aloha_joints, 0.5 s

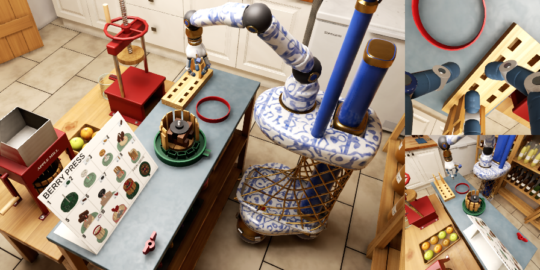R joints -44 41 -54 96 34 67 -24, 516 47 209, -9 -1 -100, 99 6 -9, 31, tips 0 -24 146, 20 12 147, -21 12 147. Torso joints 580. Base. Camera -34 1184 1164, 28 -61 -74, -90 -43 1
[-0.764, 0.708, -0.949, 1.681, 0.587, 1.169, -0.422, 0.22, 0.000, -0.024, 0.146, 0.020, 0.012, 0.147, -0.021, 0.012, 0.147, 0.580, 0.000, 0.000, 0.000]

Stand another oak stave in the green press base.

[-0.382, 0.882, -0.911, 1.421, 0.655, 1.248, -0.565, 0.22, 0.000, -0.024, 0.146, 0.020, 0.012, 0.147, -0.021, 0.012, 0.147, 0.579, 0.000, 0.000, 0.000]
